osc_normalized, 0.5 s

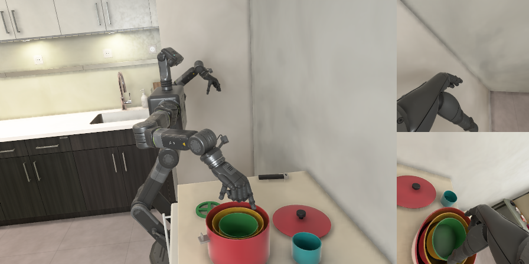R 298 -797 187, 0 0 -100, 83 -55 0, 72, tips 16 -12 123, 15 105 124, 6 44 77, -10 40 72, -21 38 67. L 244 548 272, 1 0 -100, -76 -65 0, 96, tips 15 12 123, 21 -106 124, 4 -106 125, -13 -107 122, -28 -104 102. Base. Camera 250 -1626 721, -6 94 -33, 100 4 -9

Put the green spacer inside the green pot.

[-0.075, 0.173, -0.028, -0.030, 0.023, 0.255, -0.09, -0.004, 0.091, 0.004, -0.002, -0.098, 0.011, -0.001, -0.001, -0.007, 0.001, -0.002, -0.027, 0.002, 0.000, -0.014, 0.000, 0.000, 0.000, 0.000, 0.000, 0.000, -1.00, 0.000, 0.000, 0.000, 0.000, 0.000, 0.000, 0.000, 0.000, 0.000, 0.000, 0.000, 0.000, 0.000, 0.000, 0.000, 0.000, 0.000, 0.000]
